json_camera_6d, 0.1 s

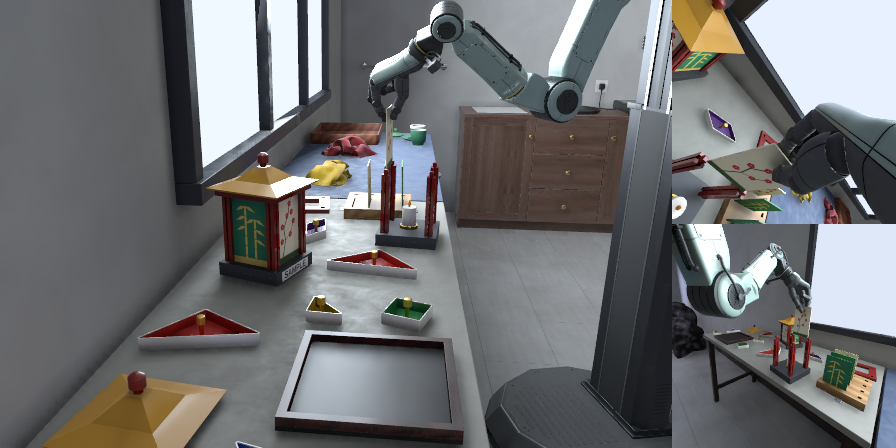R 131 -272 1484, 6 74 67, -97 -12 22, 0, tips 20 48 149, 31 65 150, 8 66 150, -13 51 67. Base. Camera 515, 0 -95 -30
{"arm": {"position": [0.131, -0.272, 1.484], "rotation": [-0.249, 0.662, -0.707, -0.967, -0.124, 0.224], "gripper": 0.000, "thumb": [0.020, 0.048, 0.149], "index": [0.031, 0.065, 0.150], "middle": [0.008, 0.066, 0.150], "ring": [-0.013, 0.051, 0.067]}, "base": [0.000, 0.000, 0.000]}

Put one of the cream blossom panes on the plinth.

{"arm": {"position": [0.131, -0.265, 1.486], "rotation": [-0.248, 0.662, -0.707, -0.967, -0.125, 0.222], "gripper": 0.000, "thumb": [0.021, 0.056, 0.146], "index": [0.030, 0.061, 0.149], "middle": [0.008, 0.063, 0.149], "ring": [-0.013, 0.051, 0.068]}, "base": [0.000, 0.000, 0.000]}
